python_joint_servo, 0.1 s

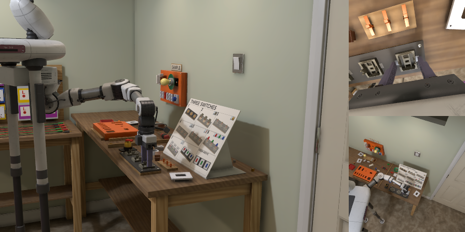R joints 37 102 101 79 77 82 -96, 383 -582 891, 1 0 -100, -33 -94 0, 57. Torso joints 610. Base. Camera -575 -1770 1348, 67 72 -17, 73 -68 1
arm.servo_j([0.653, 1.774, 1.757, 1.386, 1.339, 1.432, -1.667])
arm.gripper.move(0.057)
torso.move(0.610)
base.move(0.000, 0.000, 0.000)

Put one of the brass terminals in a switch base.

arm.servo_j([0.577, 1.822, 1.710, 1.480, 1.310, 1.462, -1.740])
